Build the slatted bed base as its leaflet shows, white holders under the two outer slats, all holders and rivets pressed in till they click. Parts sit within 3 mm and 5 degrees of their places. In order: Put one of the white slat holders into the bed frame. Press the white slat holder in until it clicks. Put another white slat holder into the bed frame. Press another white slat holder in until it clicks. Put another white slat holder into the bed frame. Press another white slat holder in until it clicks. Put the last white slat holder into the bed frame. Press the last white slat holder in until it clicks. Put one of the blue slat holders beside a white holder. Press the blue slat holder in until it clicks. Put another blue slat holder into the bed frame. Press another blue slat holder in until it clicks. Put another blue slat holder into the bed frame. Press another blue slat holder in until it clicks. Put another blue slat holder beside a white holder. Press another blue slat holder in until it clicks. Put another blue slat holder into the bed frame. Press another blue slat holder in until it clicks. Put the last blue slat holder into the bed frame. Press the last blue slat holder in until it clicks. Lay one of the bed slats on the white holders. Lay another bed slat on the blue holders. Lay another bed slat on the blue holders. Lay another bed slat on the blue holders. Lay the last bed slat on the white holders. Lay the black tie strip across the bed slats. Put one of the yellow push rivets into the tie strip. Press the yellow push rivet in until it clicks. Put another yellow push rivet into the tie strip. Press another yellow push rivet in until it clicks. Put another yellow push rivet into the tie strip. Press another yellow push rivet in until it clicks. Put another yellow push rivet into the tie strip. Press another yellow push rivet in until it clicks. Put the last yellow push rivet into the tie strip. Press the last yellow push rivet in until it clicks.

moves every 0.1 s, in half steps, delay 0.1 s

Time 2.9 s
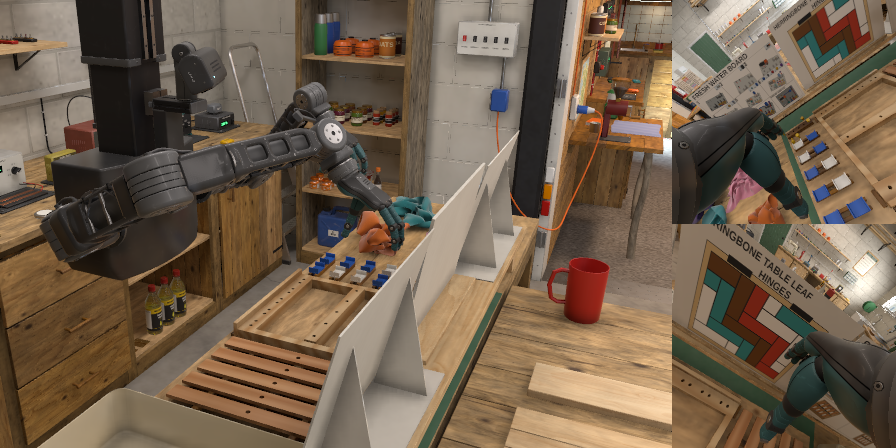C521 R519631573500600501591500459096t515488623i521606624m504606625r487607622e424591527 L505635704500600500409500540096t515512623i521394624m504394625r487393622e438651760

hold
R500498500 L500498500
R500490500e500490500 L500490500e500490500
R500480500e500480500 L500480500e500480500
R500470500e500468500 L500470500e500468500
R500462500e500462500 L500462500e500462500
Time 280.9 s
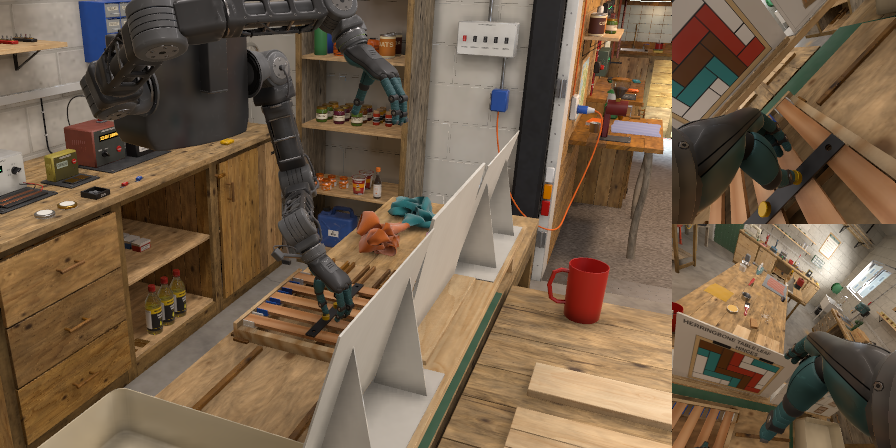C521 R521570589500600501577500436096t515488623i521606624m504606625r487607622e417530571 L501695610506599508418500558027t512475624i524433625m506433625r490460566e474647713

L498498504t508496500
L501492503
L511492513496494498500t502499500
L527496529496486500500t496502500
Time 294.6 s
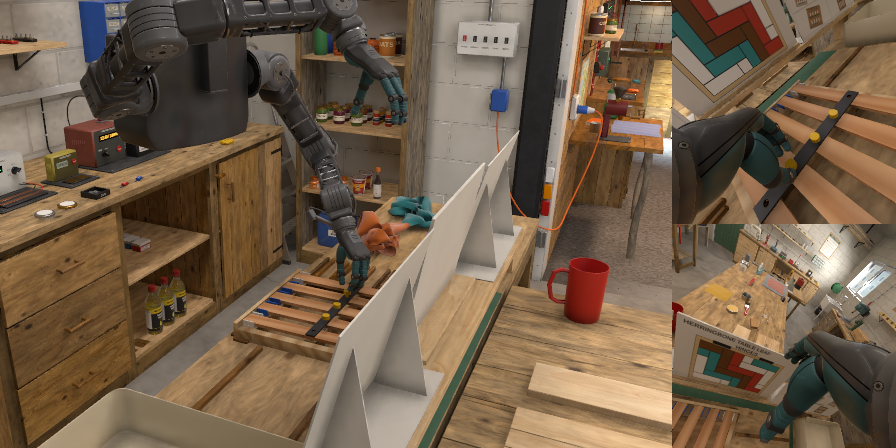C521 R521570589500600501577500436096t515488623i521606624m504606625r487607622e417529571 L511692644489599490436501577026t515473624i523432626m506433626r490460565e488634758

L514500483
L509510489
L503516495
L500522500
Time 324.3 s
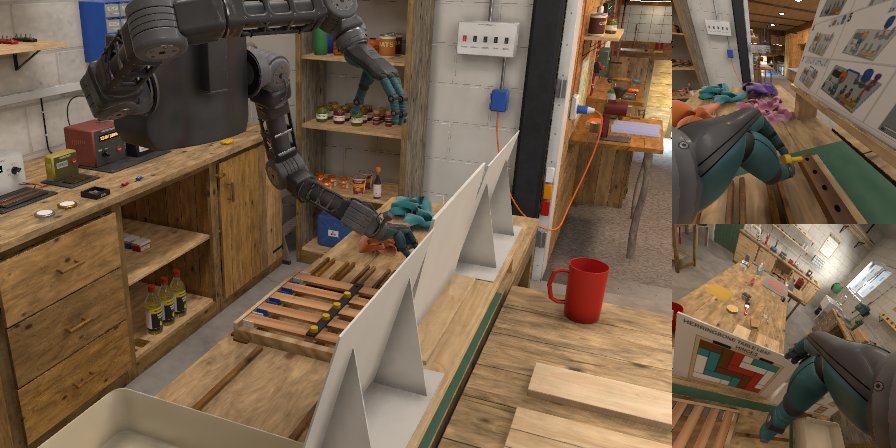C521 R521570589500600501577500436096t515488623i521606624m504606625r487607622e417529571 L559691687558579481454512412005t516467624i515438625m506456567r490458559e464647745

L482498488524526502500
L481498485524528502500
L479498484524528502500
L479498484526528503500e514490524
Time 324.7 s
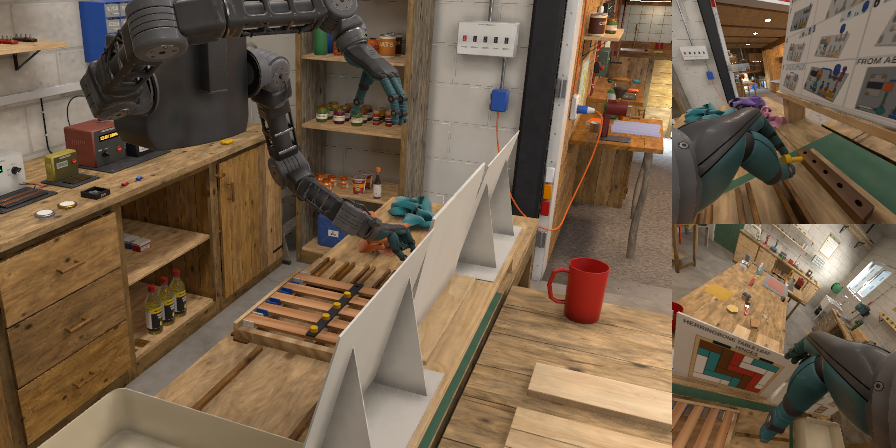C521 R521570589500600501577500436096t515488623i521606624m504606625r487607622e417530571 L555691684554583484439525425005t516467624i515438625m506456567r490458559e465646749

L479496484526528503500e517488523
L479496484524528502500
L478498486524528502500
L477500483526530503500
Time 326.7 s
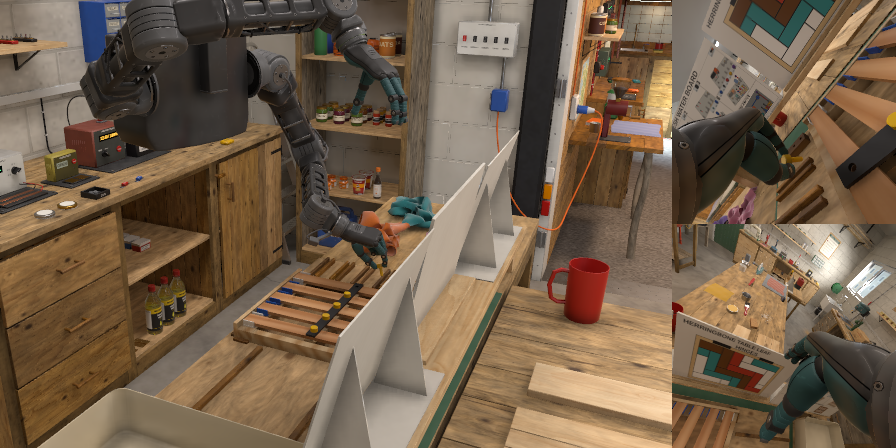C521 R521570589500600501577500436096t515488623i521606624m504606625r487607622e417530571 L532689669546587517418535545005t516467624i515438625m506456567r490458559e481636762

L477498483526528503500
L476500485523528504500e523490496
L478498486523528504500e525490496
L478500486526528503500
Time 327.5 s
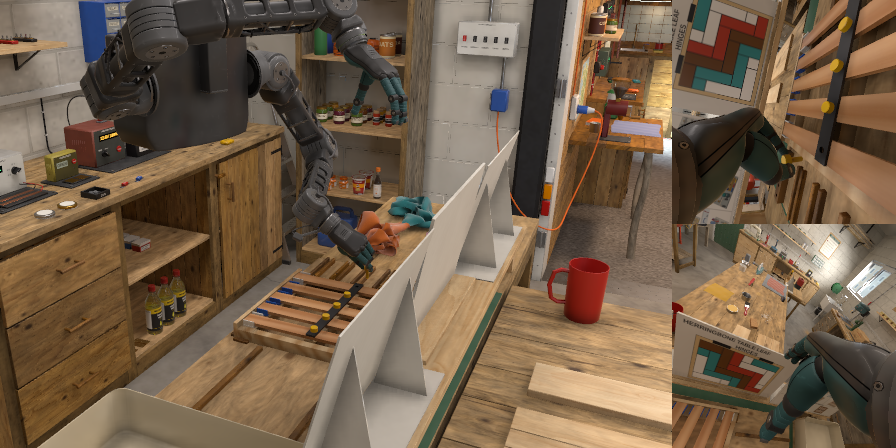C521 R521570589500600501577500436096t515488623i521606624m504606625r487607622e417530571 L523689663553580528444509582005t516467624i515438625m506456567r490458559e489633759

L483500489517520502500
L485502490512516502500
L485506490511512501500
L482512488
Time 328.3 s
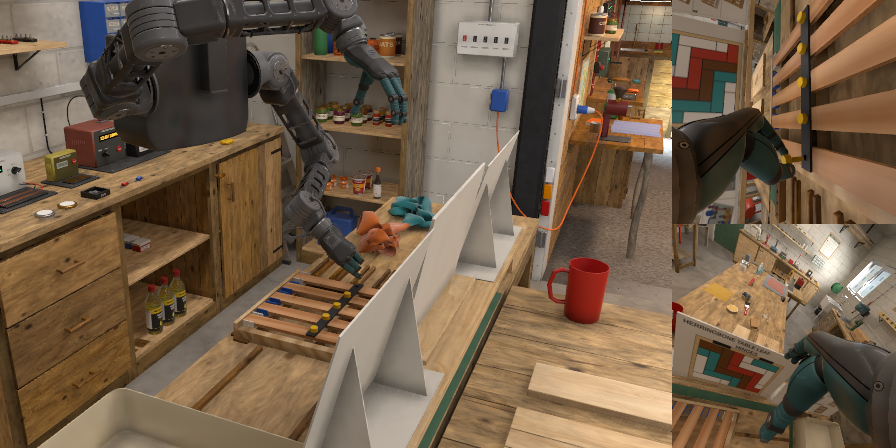C521 R521570589500600501577500436096t515488623i521606624m504606625r487607622e417530571 L516691659556577531457495590005t516467624i515438625m506456567r490458559e490635755

hold
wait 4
L504504500499502502500
L507506499496500503500
L504506500
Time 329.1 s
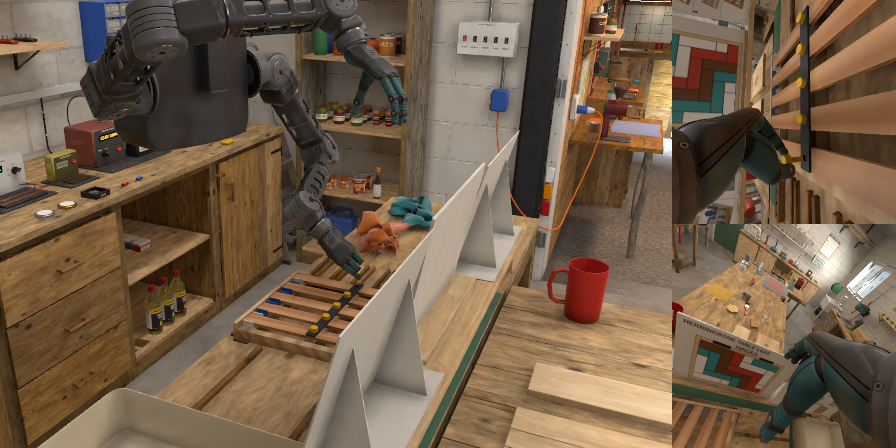C521 R521570589500600501577500436096t515488623i521606624m504606625r487607622e417530571 L516692659556577531457495590005t516467624i515438625m506456567r490458559e490635755

L500508500499500502500t502495499r500501500
L500508500
L502508501
L500508500
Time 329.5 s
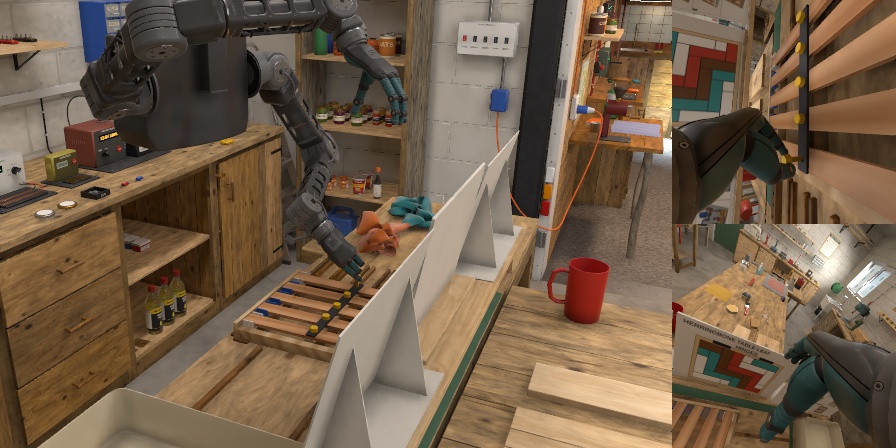C521 R521570589500600501577500436096t515488623i521606624m504606625r487607622e417530571 L517693659555578530457496590005t517467624i515438625m506456567r490458559e490635755

L496510498
L496508498
L498506499
hold
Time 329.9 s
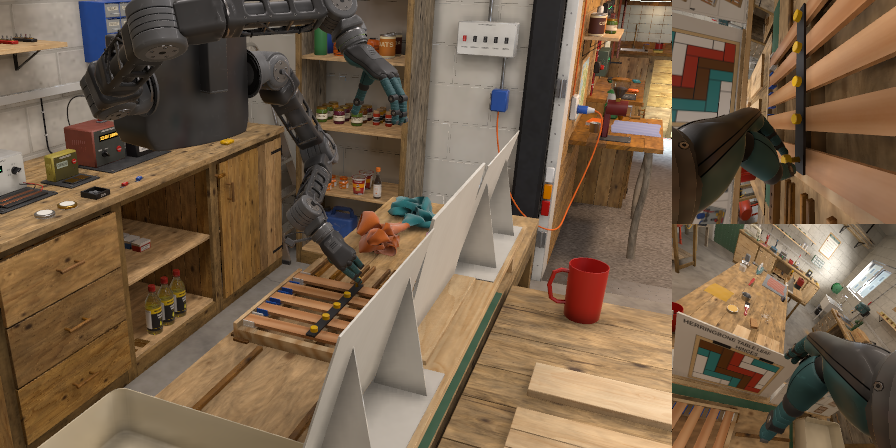C521 R521570589500600501577500436096t515488623i521606624m504606625r487607622e417530571 L517695658555578530457496590005t517467624i515438625m506456567r490459559e489636755

Lt500495498i501506498
Lt500494498i501507498m500499499r500499499
Lt500493498i501508498m500499498r500499498
Lt500496499i500505499
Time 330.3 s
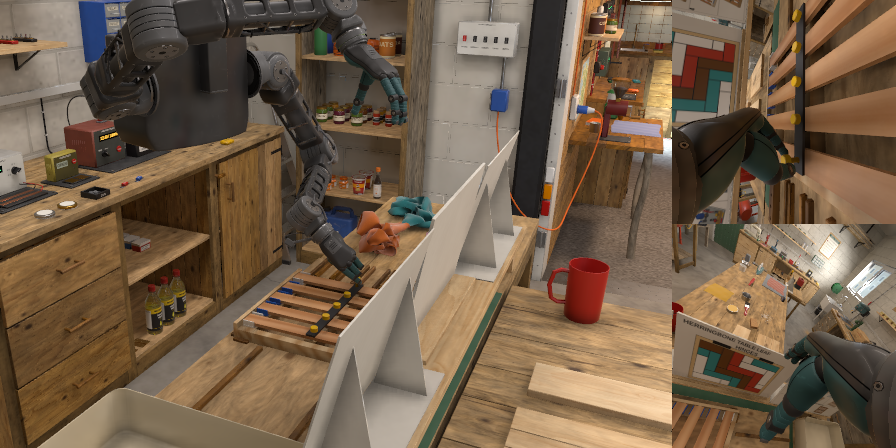C521 R521570589500600501577500436096t515488623i521606624m504606625r487607622e417530571 L517695658555578530457496590005t517467624i515438625m506456566r490458559e489636755

L500506500t501494499i501506499
L499510502t501493498i501507498
L499512502t501492498i501509498m500500499
L499512502t501493498i501507498
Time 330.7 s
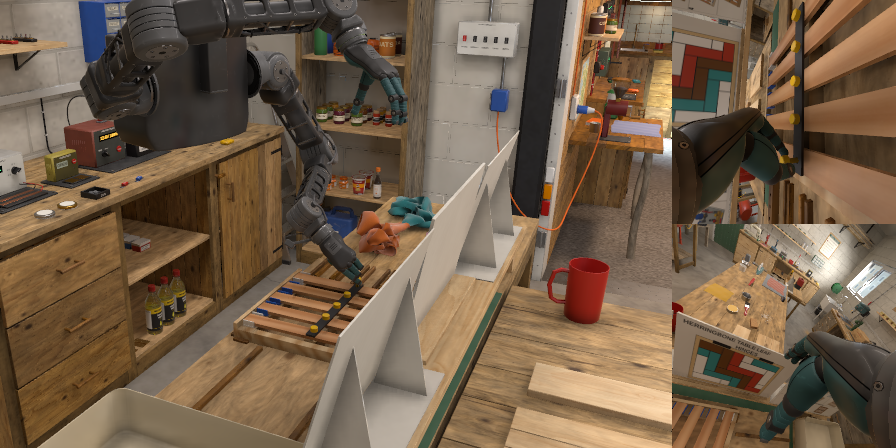C521 R521570589500600501577500436096t515488623i521606624m504606625r487607622e417530571 L517696658555578530457496590005t516467624i515439625m507455565r490458557e489636755

Lt502492498i501508497m500500499r500499499
L499508502t502491498i501510497m500500499
Lt502490497i502511497
hold
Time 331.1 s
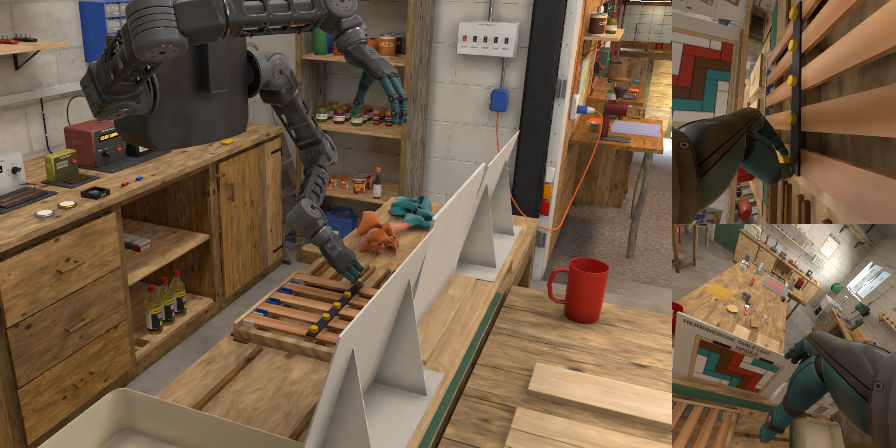C521 R521570589500600501577500436096t515488623i521606624m504606625r487607622e417530571 L517697658555578530457496590005t516466624i515439625m507455564r490457556e488636754

hold
L499502502t502492498i501507498
L499500502t500497499i500503499
Lt500501500i500499500
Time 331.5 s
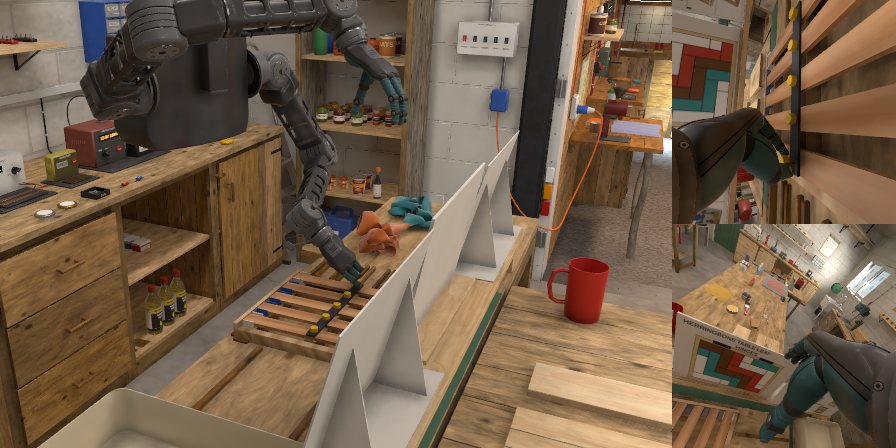C521 R521570589500600501577500436096t515488623i521606624m504606625r487607622e417530571 L517697658555578530457496590005t516466624i516439625m507455563r490457556e488636754

L502500501t500503500i500497500
L502498501t500505500i500496500
L502496501
L502494501497500505500m500500502r500501502
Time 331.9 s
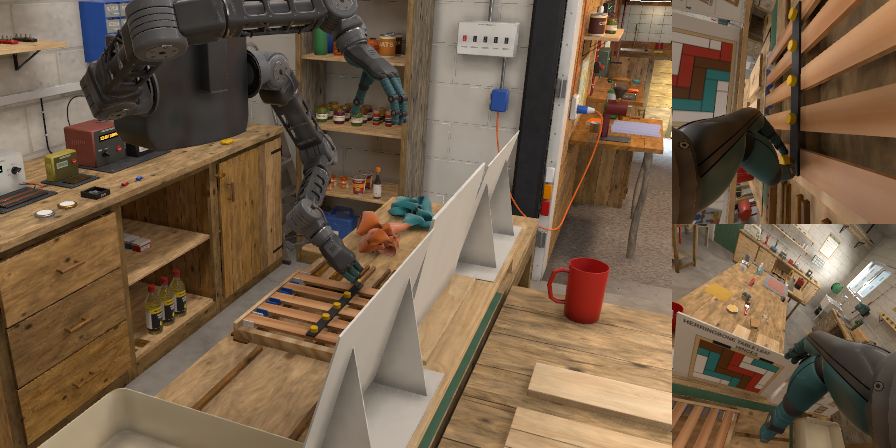C521 R521570589500600501577500436096t515488623i521606624m504606625r487607622e417530571 L517697659555578530457495590009t516469624i516436625m507455563r490457556e488636754

L502492501493500512500m500500504r500502506
L504490502488500518500t500501500i500499500m500501504r500503507
L504488502484498525500t499501500m500501507r500502506e523472524
L505484503483498532500m500500504r500501504e527466529
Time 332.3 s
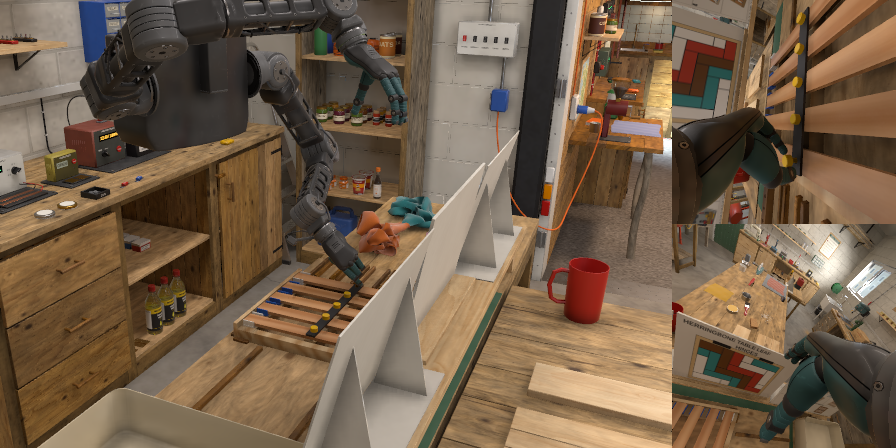C521 R521570589500600501577500436096t515488623i521606624m504606625r487607622e417530571 L517696659549583526458497591013t516472624i515434625m507456566r490459561e490634757

L510482503482498533500m500499504
L506486506481500531500m500500502
L504488505482500529500m499500502r500500501
L504490502485498524500m499500502
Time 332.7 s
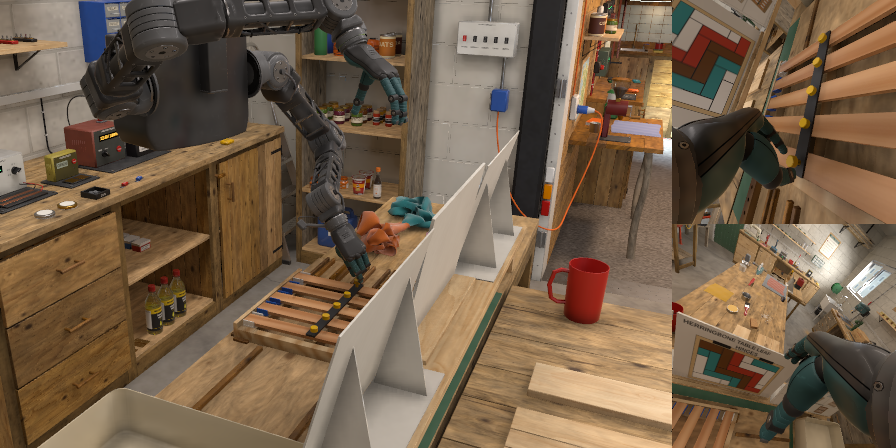C521 R521570589500600501577500436096t515488623i521606624m504606625r487607622e417530571 L517693659529594515457499590013t515473624i515433625m507456572r490460565e495627763

L505492498489498519500
L507494492493500512500m500500502
L510496485495500509500
L512498479
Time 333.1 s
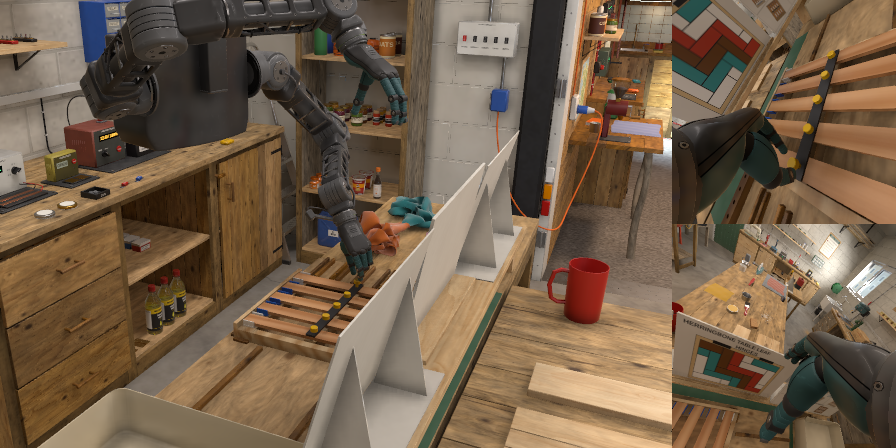C521 R521570589500600501577500436096t515488623i521606624m504606625r487607622e417530571 L518692658515599507457500590013t515473624i515433625m506456574r490460566e498623766

L509502480
L505510487
L500518496
L500522500
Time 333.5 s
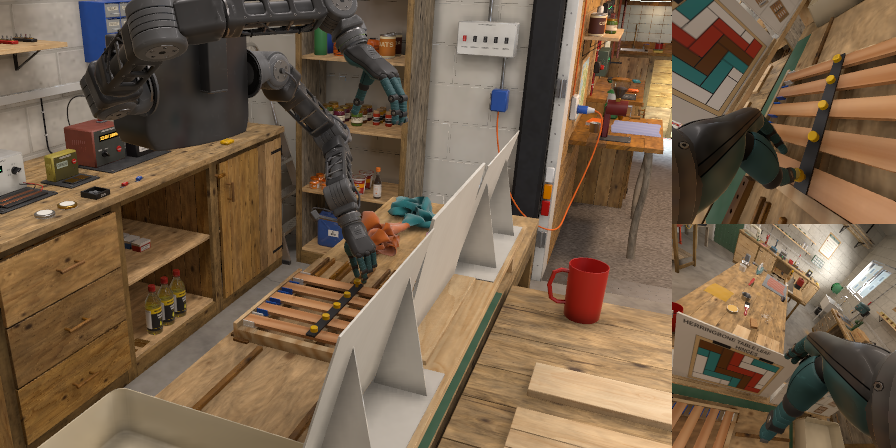C521 R521570589500600501577500436096t515488623i521606624m504606625r487607622e417530571 L519692655513599506457500590013t515473624i515433625m506456574r490460566e498624763

L501524503
L500528504
L500530504
L501524503
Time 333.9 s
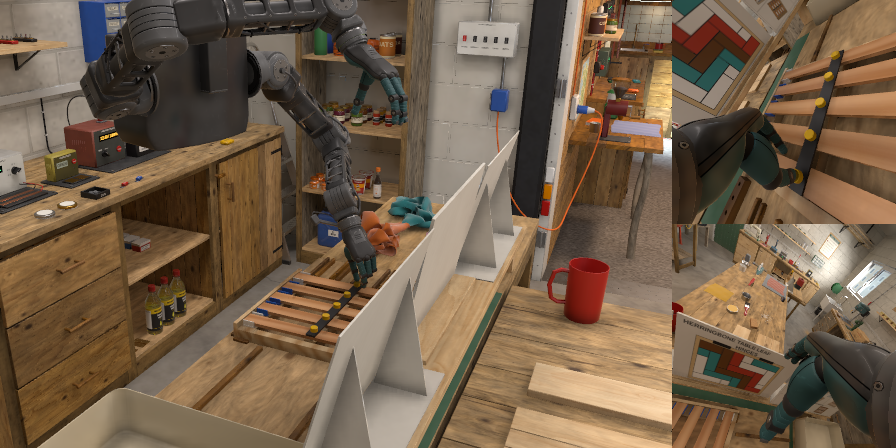C521 R521570589500600501577500436096t515488623i521606624m504606625r487607622e417529571 L519695654513599506457500590014t514474624i515433625m506456574r490460566e498626762

L502524505t501499501
Lt502498501
L501524507t502497501
Lt502496501
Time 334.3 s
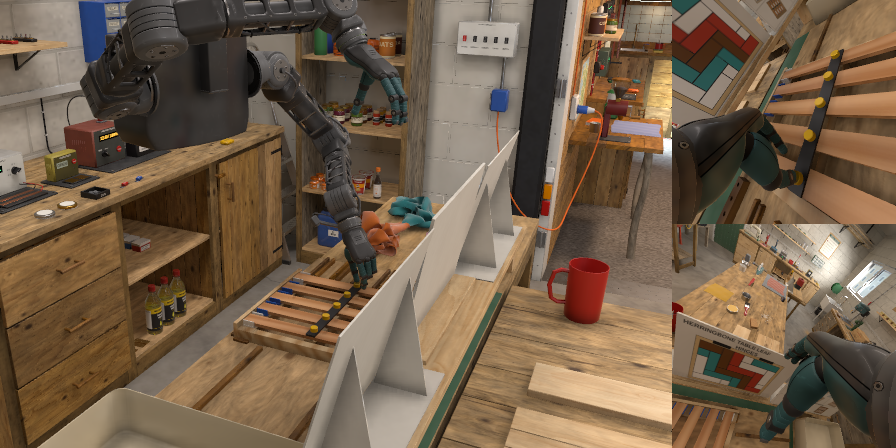C521 R521570589500600501577500436096t515488623i521606624m504606625r487607622e417529571 L519695654513599507457500590016t514475624i515433625m506456574r490460566e498626761

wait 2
L500518509t502495500
L500510509
L501502507t502496499
L501492503t502502499i499495500
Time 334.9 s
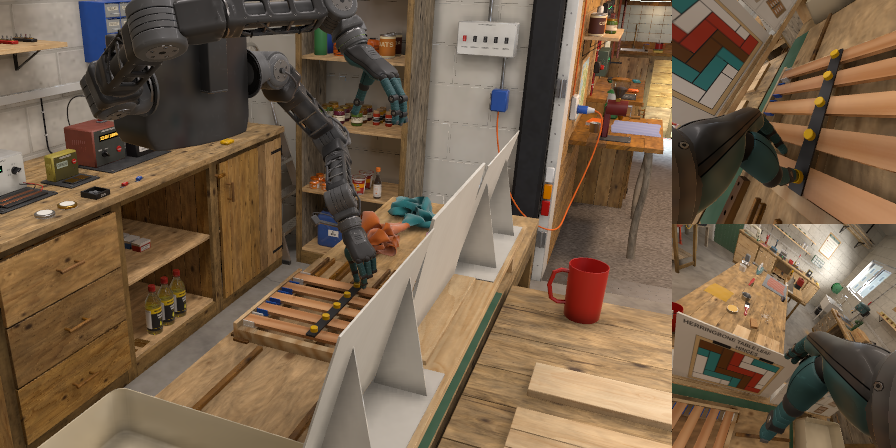C521 R521570589500600501577500436096t515488623i521606624m504606625r487607622e417530571 L519695654513599507457499590013t515473625i515433625m506456574r490460566e498626761

L500478504t502518500i500483500
L498464512t500531500i500472500
L492458527t499536498i500468498
L485452540
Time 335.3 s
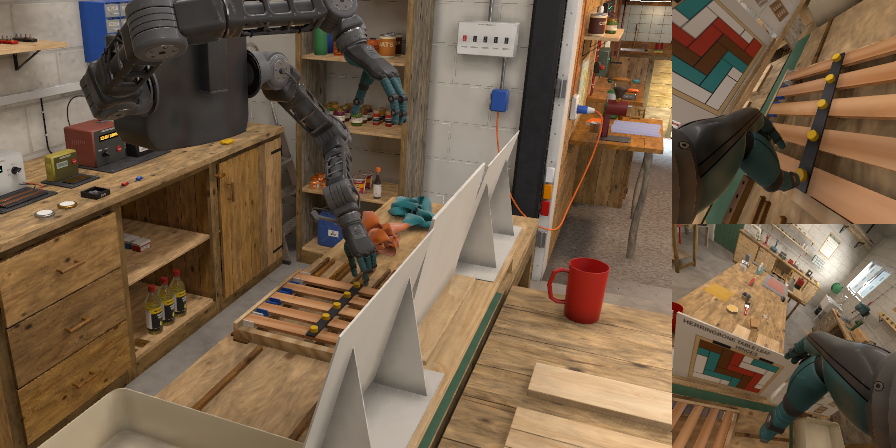C521 R521570589500600501577500436096t515488623i521606624m504606625r487607622e417530571 L519691656513599506457500590036t517487625i515416626m506456575r490460566e498624764

L481442556t499513498
L478434568
L478432570i500499500e524394559
L479436564
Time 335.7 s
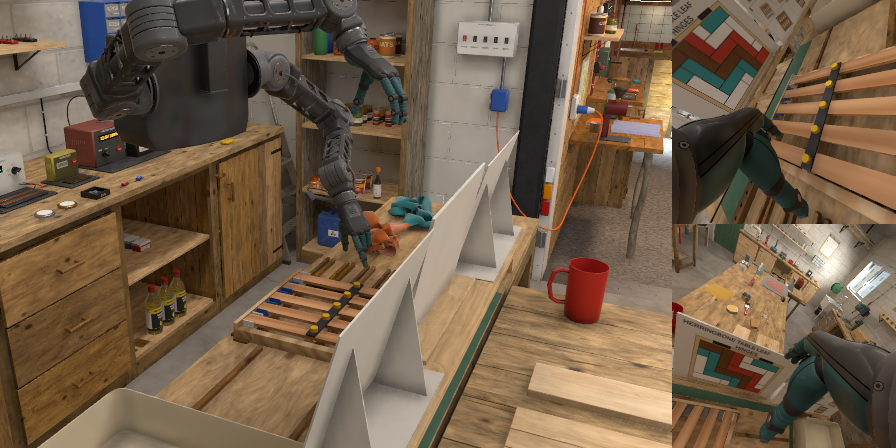C521 R521570589500600501577500436096t515488623i521606624m504606625r487607622e417529571 L515679666514599506457501590072t515512623i515395624m506456575r490460566e501611775

L483444552
L486456542
L491472529
L495484518
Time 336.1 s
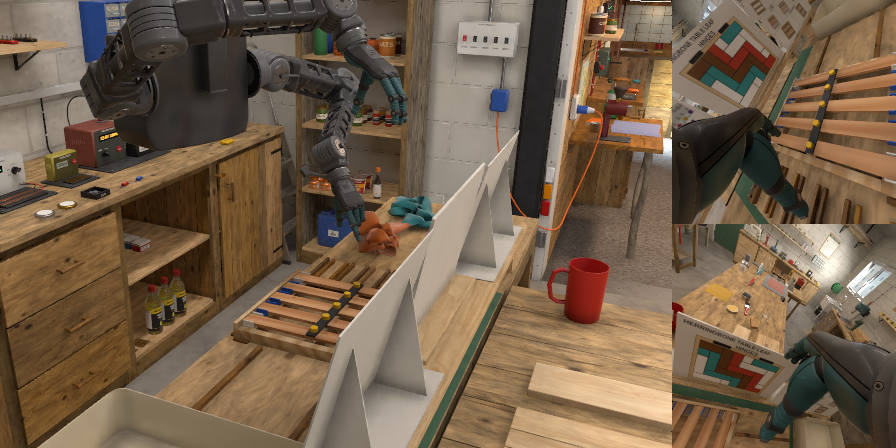C521 R521570589500600501577500436096t515488623i521606624m504606625r487607622e417530571 L511668678514599506457501590072t515512623i515394624m506456575r490460566e506588782

L497492510
hold
hold
hold
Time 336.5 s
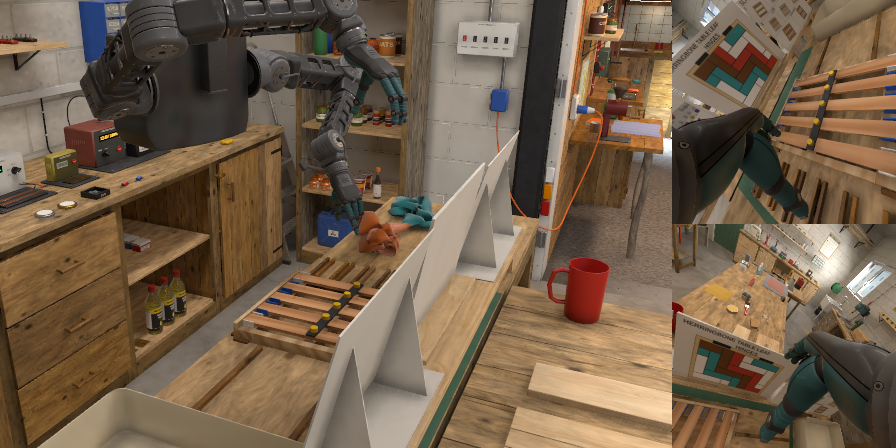C521 R521570589500600501577500436096t515488623i521606624m504606625r487607622e417529571 L511665680514599506457500590072t515512623i515394624m506456575r490460566e508581783

hold
hold
hold
hold
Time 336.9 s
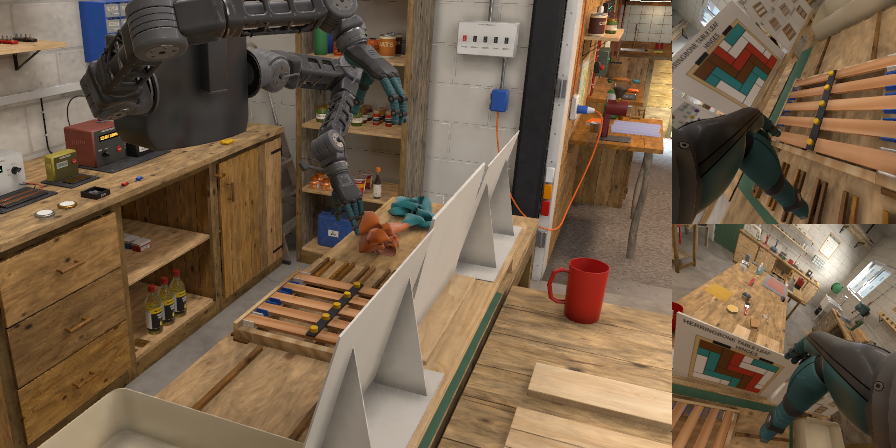C521 R521570589500600501577500436096t515488623i521606624m504606625r487607622e417529571 L511665680513599506457500590072t515512623i515394624m506456575r490460566e507582783

hold
hold
hold
hold
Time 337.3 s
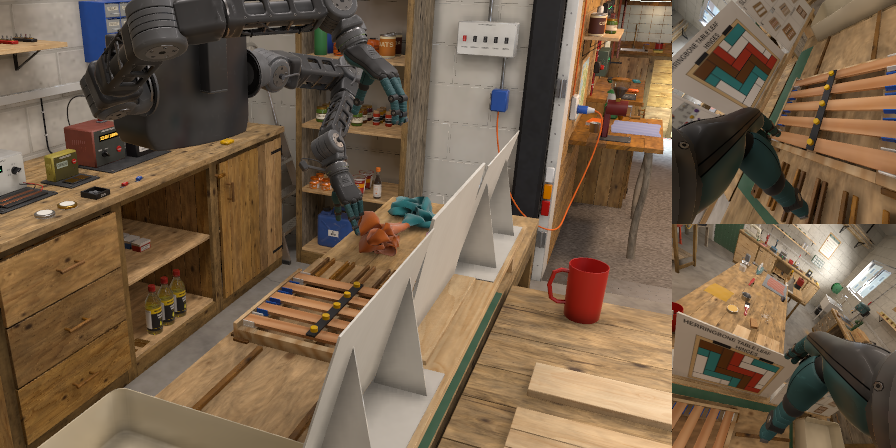C521 R521570589500600501577500436096t515488623i521606624m504606625r487607622e417529571 L511665680513599506457500590072t515512623i515394624m506456575r490460566e507582783

done
